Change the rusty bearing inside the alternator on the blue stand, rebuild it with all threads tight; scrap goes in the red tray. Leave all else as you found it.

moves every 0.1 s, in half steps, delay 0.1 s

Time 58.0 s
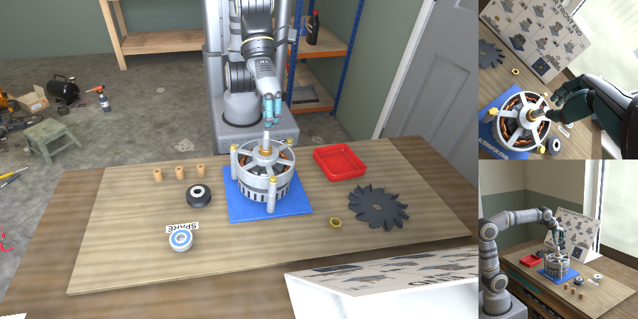C542 R511577372500600500514500401016t512525605i520553605m505554605e498534476

R500552500t500489500i500511500m500511500
R500568500
R500572500
R499568498
R499558498
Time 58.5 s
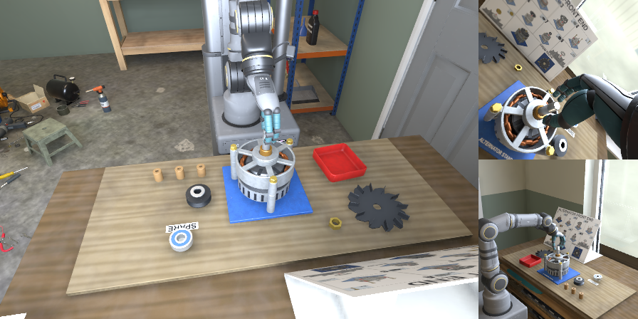C542 R512587372500600500514500401039t512514605i520565605m505565605e498534476

R499546498
R500532500
hold
hold
R499502498
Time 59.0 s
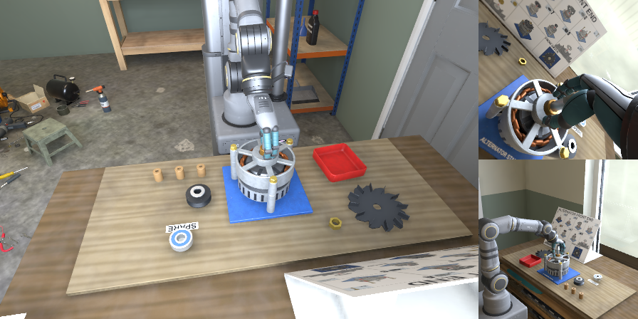C542 R512596372500600500514500401039t512513605i520565605m505565605e498534475

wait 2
Rt501507499i500495500m500495500
hold
Rt500502500i500495500m500495500
Ri500495500m500495500
Ri500495500m500495500
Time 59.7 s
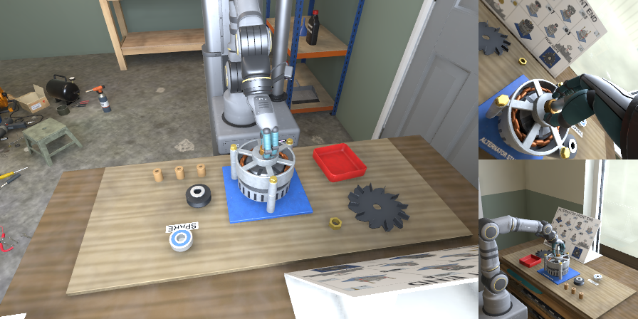C542 R511596372500600500514500401030t513518604i520560605m505561605e498534475

Ri500495500m500495500
Ri500495500m500495500
Ri500495500m500495500
Rt500503499i500499499m500499499
Rt501509498i499497498m500497498
Rt501514497i499495498m500495497
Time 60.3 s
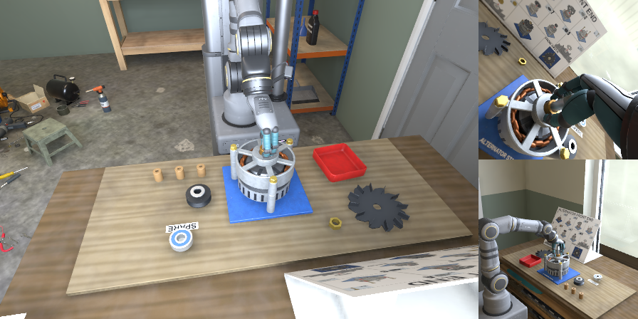C542 R511596372500600500514500401024t513518604i520554605m505555605e498534474

Rt501513497i499494499m500494498
R500494500
R500484500i499493498m499493498
R500468500
R499448498t500506499i499495499m500495499
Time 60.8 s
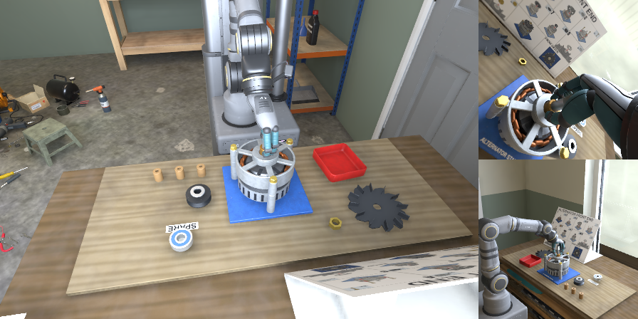C542 R512595372500600500514500401020t513521604i520554605m505555605e498534475

R499434498t500507499
R499426498m500495498
R500424500
R504424499
R521438495
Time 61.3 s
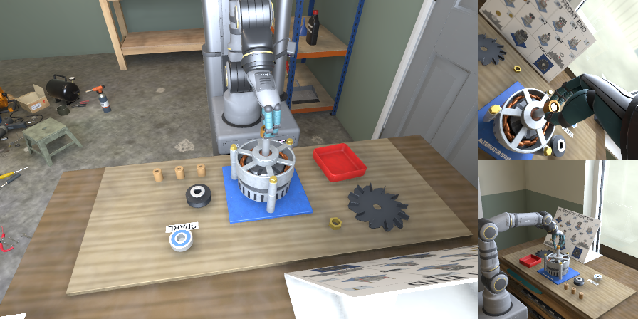C542 R512582372500600500514500401021t513520604i520553605m505554605e498534476

R545464487
R571498478
R592530473
R602554471
R605572471
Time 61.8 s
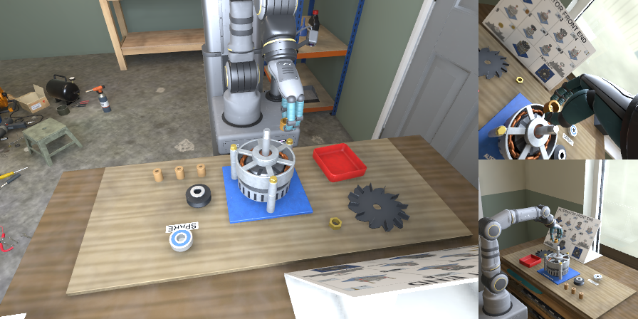C542 R523578369500600500514500401021t513520604i520553605m505554605e499534472

R600586475t500510498
R590600477t501511497i499495498
R575612480t501513497m500495498
R558622485
R542626490t501512497
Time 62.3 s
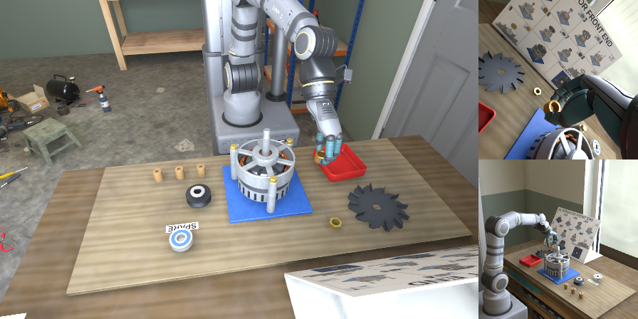C542 R542597364500600501514501401020t512521604i520553605m505554605e503535461

R527624493m500494498
R516608495
R508584497
R503562500
R500544500t500507498i500496499m500496498
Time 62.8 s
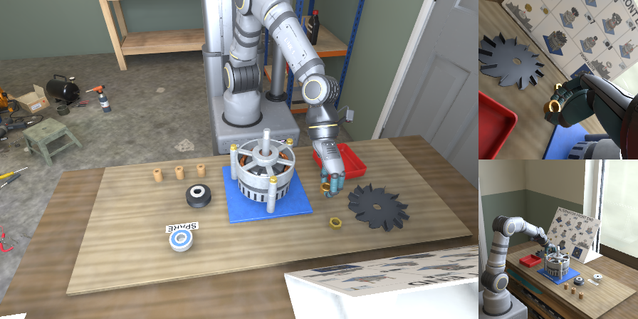C542 R547619363500600500514500401020t512521604i520553605m505554605e507537451

R498530501
hold
R497506500m500496499
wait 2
Rt500504499i500498499m500498499
R499500498500502500500t500501500i500501500m500500499
Rt500499500m500501500
